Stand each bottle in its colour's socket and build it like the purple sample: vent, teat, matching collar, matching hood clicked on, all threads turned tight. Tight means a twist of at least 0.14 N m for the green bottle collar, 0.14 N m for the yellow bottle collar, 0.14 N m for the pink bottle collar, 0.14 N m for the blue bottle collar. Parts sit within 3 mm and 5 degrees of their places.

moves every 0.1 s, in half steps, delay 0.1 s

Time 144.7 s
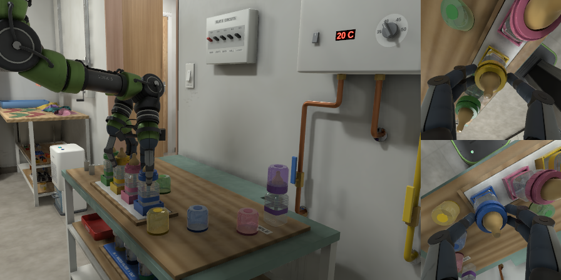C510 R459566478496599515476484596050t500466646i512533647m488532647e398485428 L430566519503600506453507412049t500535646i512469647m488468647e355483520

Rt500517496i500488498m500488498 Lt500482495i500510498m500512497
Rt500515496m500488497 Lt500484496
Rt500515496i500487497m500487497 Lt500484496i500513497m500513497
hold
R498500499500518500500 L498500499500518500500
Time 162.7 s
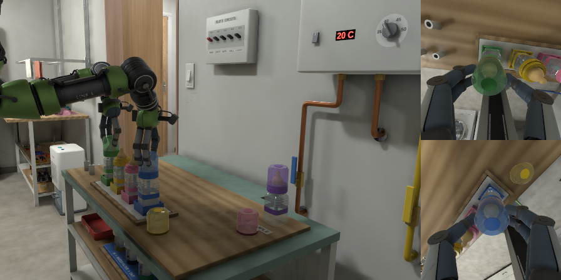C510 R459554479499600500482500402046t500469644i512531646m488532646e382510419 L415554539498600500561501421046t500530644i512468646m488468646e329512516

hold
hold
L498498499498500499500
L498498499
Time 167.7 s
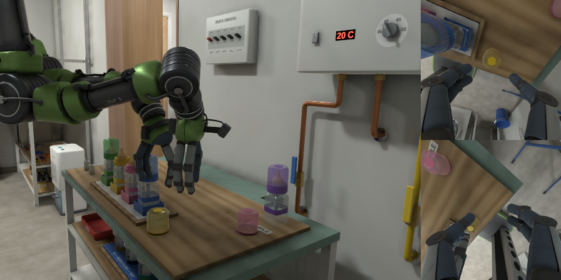C510 R492553424501600500479500402056t500463645i512536647m488536646e405511426 L470565452499600500578501437065t500542645i512460646m488460646e378497497

L497550501
L497526501
L497512501
hold
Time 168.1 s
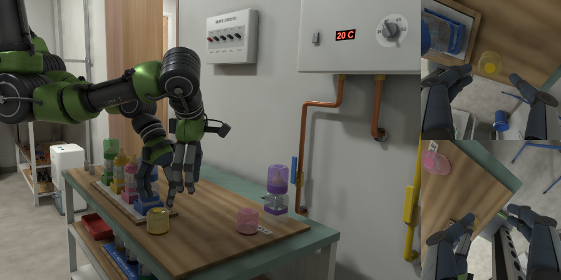C510 R492553424501600500479500402056t500463645i512536647m488536646e405511426 L470574452500600500578500438065t500542645i512460646m488460646e379496497

hold
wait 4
R497496501 L497498503
hold
hold
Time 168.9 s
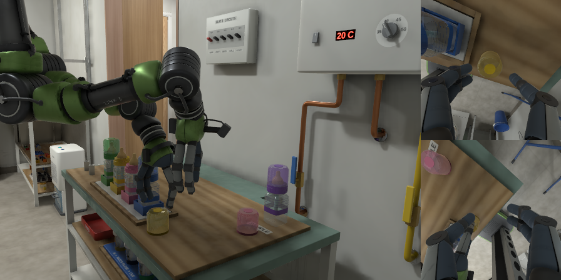C510 R492553424500600500479500402056t500463645i512536647m488536646e405511426 L470574452500600500578500438065t500542645i512460646m488460646e379497497

R497498501
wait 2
L497522501
L497546503
L497558503502498501500
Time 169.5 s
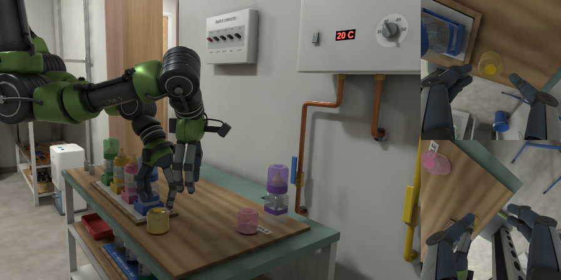C510 R492553424501600500479500402056t500463645i512536647m488536646e405511426 L470576452500600500578500438065t500542645i512460646m488460646e380496497

L497554501
L498538499
L497526501t500496500i500504500m500504500
L497514501t500495500i500505500m500505500
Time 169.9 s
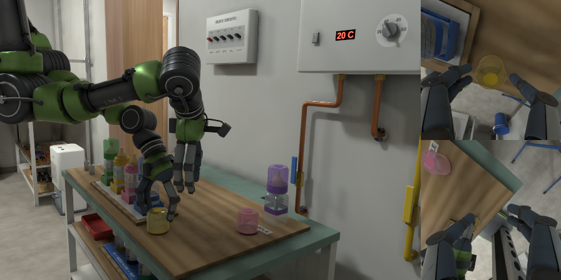C510 R492553424500600500479500402056t500463645i512536647m488536646e405511426 L470584452500600501579501438065t500542645i512460646m488460646e384493495

L497508501t500495500i500505500
Lt500495500i500505500m500505500
Lt500495500i500505500m500505500
Lt500495500i500505500
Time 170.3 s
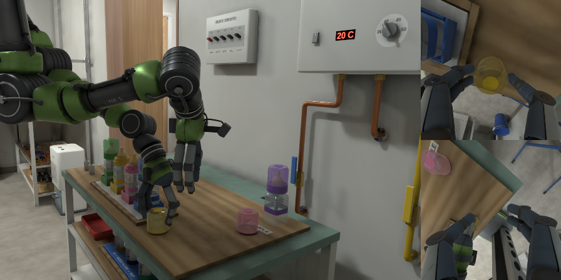C510 R492553424501600500479500402056t500463645i512536647m488536646e405511426 L470586452500600501579501438053t500536645i512465647m488465646e385492494

Lt500499500i500505500m500505500
Lt500498500i500501500m500501500
Lt500494499i500503500m500503500
R506492508500498500500t500495500i500504500m500504500 L497484501t500491498i500504499m500504499
R522478522500494500500 L497458501i500505499
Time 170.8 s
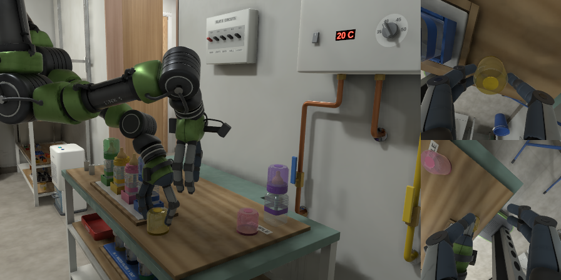C510 R492553424500600500479500402056t500463645i512536647m488536646e405511426 L470586452500600501579501438049t500534645i512467647m488467646e385493495

R548476544500488500500t500496500 L497422501t500492499i500507499m500507499
R574488568500484500500 L497390501
R593508585500482500500 L497366501
R603526593500482500500 L497354503
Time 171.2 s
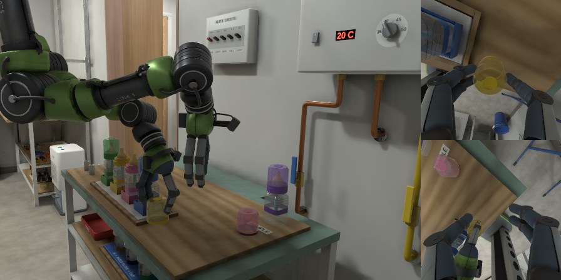C510 R500551432500600500485500401064t500459645i512540647m488540646e415510426 L470574452500600500579500438047t500532645i512468647m488468646e379497497

R603542593500482500500 L490354509
R600556590501482498500 L483356524500498500500
R590570582501484498500 L469368546500496500500
R576578568501486498500 L454384571500494500500
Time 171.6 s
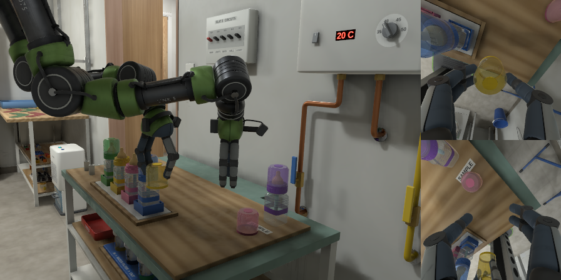C510 R517558446499600500495500400064t500459645i512540647m488540646e432505429 L469551454501600500579500439047t500532645i512468647m488468646e375500500

R554578551501488498500 L440410594501494503500
R533570533 L431432609501494503500
R515552518501494498500 L425454620501494503500
R506532506 L423470626502494501500
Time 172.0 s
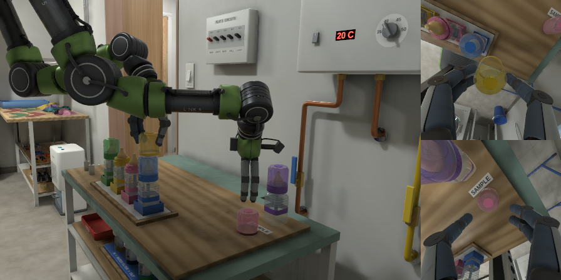C510 R527571455499600500502500400064t500459645i512540647m488540646e442500431 L461536469500600500581500442047t500532645i512468647m488468646e366505507

R501516503 L420484627501494503500
L422494628501494503500
L422504628501494503500
L422514628502494501500
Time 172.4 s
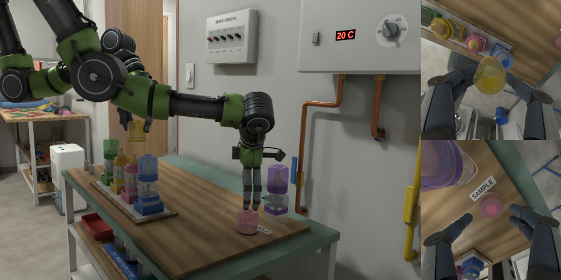C510 R527574455500600500503500400064t500459645i512540647m488540646e443499431 L448533489500600500583500444047t500532645i512468647m488468646e353509514

L422522628502494501500
L422532623502492501500
L431544609
L445562587502494501500
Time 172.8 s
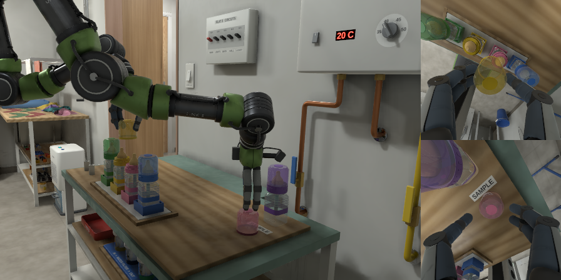C510 R527574455500600500503500400064t500459645i512540647m488540646e443499431 L436537509500600501585501448047t500532645i512468647m488468646e339511518

L463570557
L479568531
L489552513500498500500
L494534504
